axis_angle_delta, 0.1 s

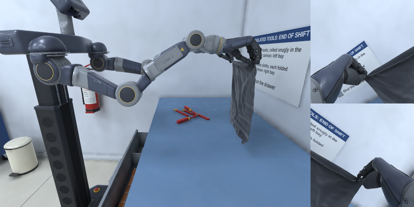R 831 -141 1237, 67 7 -74, 74 0 67, 0, tips 15 39 125, 23 51 126, 3 48 125, -13 47 122, -28 49 109. L 832 107 1237, 67 -8 -74, -74 0 -67, 0, tips 13 -41 124, 23 -49 125, 3 -51 126, -12 -47 122, -28 -49 109. Base. Camera 535 -805 1282, -11 95 -30, 99 10 -4

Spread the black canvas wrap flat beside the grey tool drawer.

right thumb: 0.2 2.3 -0.9; index: -0.3 -1.4 -0.6; middle: 0.1 -0.5 -0.3; ring: 0.0 0.0 0.0; little: 0.0 0.0 0.0
left position: 0.0 0.0 0.0; rotation: -0.75 0.12 -0.66 0.1; thumb: 0.4 -2.1 -0.9; index: -0.2 1.2 -0.5; middle: 0.1 0.6 -0.3; ring: 0.0 0.0 0.0; little: 0.0 -0.1 0.0
base: 0.0 0.0 0.0
